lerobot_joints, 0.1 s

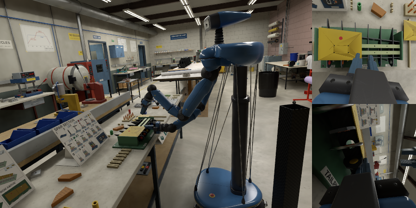R joints -50 24 51 -105 -49 21, 611 165 861, 100 6 1, -1 0 100, 2. L joints -7 27 108 -1 -107 2, 632 153 989, 47 -4 -88, -8 -100 0, 26. Torso joints 631. Base. Camera -33 1493 1434, 36 -90 -25, -93 -35 -9
{"right_j1.pos": -50.0, "right_j2.pos": 24.3, "right_j3.pos": 50.5, "right_j4.pos": -104.7, "right_j5.pos": -48.5, "right_j6.pos": 20.9, "right_grip.pos": 2, "left_j1.pos": -6.8, "left_j2.pos": 27.3, "left_j3.pos": 107.6, "left_j4.pos": -1.0, "left_j5.pos": -106.9, "left_j6.pos": 1.8, "left_grip.pos": 28, "t1.pos": 630.6, "forward.pos": 0.0, "left.pos": 0.0, "turn_left.pos": 0.0}

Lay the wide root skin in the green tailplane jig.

{"right_j1.pos": -50.1, "right_j2.pos": 24.2, "right_j3.pos": 50.7, "right_j4.pos": -104.5, "right_j5.pos": -48.6, "right_j6.pos": 20.7, "right_grip.pos": 17, "left_j1.pos": -6.8, "left_j2.pos": 27.2, "left_j3.pos": 107.6, "left_j4.pos": -1.0, "left_j5.pos": -106.9, "left_j6.pos": 1.8, "left_grip.pos": 28, "t1.pos": 630.6, "forward.pos": 0.0, "left.pos": 0.0, "turn_left.pos": 0.0}
